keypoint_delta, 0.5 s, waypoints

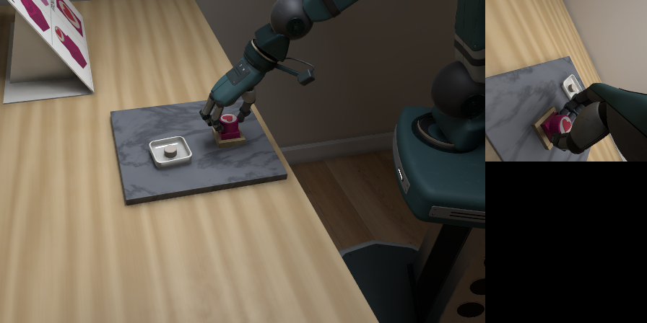R 5 567 811, -2 96 27, -88 11 -45, 31, tips 15 24 124, 21 70 125, 4 71 124. Camera 628, 3 64 77, 100 -5 0

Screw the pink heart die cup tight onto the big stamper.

R496501571492502329517498402t503524493i499484496m500492498
